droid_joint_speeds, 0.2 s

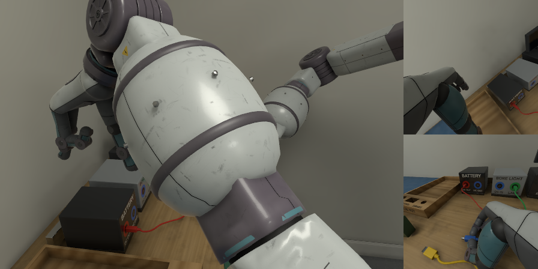R joints 70 39 -97 107 29 -33 92, 572 76 -1, -17 54 -83, 97 24 -4, 0, tips 24 43 132, 27 70 135, 9 54 85. L joints 60 48 -28 105 48 -92 30, 729 335 334, 0 0 -100, -100 0 0, 83, tips 21 14 152, 22 -126 154, 8 -54 93. Torso joints 554. Base. Camera 394 717 594, 30 -85 -43, -95 -32 -3

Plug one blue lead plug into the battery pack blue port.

[0.03, 0.01, 0.01, 0.05, 0.05, -0.06, 0.01, 1.00, 0.007, 0.028, -0.013, 0.006, -0.021, -0.015, 0.000, 0.000, -0.013, 0.00, 0.00, 0.00, 0.00, 0.00, 0.00, 0.00, 0.30, 0.000, 0.000, 0.000, 0.000, 0.000, 0.000, 0.000, 0.000, 0.000, 0.000, 0.000, 0.000, 0.00]
